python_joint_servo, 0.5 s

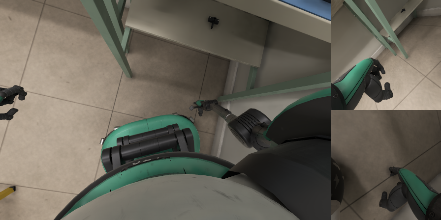R joints 24 19 -22 28 27 -22 3, 186 -373 57, -64 -6 -77, 77 -13 -63, 82, tips 17 28 107, 25 130 111, 3 119 123, -9 40 66, -21 39 60. L joints -32 44 39 126 84 -51 -50, 379 368 480, 0 0 -100, -77 64 -1, 16, tips 17 -25 106, 17 -69 108, 7 -44 74, -10 -40 66, -21 -39 59. Torso joints 5. Base. Head -15 59. Camera 262 -18 942, -1 -13 -99, -22 -97 13
right.servo_j([0.419, 0.339, -0.388, 0.492, 0.471, -0.379, 0.044])
right.gripper.move(0.082)
right.move_thumb(0.017, 0.028, 0.107)
right.move_index(0.025, 0.130, 0.111)
right.move_middle(0.003, 0.119, 0.123)
right.move_ring(-0.009, 0.040, 0.066)
right.move_little(-0.021, 0.039, 0.060)
left.servo_j([-0.553, 0.770, 0.674, 2.198, 1.460, -0.882, -0.875])
left.gripper.move(0.016)
left.move_thumb(0.017, -0.025, 0.106)
left.move_index(0.017, -0.069, 0.108)
left.move_middle(0.007, -0.044, 0.074)
left.move_ring(-0.010, -0.040, 0.066)
left.move_little(-0.021, -0.039, 0.059)
torso.move(0.005)
base.move(0.000, 0.000, 0.000)
head.move(-0.262, 1.025)

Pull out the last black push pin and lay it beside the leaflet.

right.servo_j([0.421, 0.338, -0.388, 0.488, 0.472, -0.380, 0.042])
right.gripper.move(0.085)
right.move_index(0.021, 0.132, 0.109)
right.move_middle(0.007, 0.122, 0.122)
left.move_thumb(0.017, -0.026, 0.106)
left.move_index(0.017, -0.068, 0.108)
left.move_middle(0.007, -0.044, 0.073)
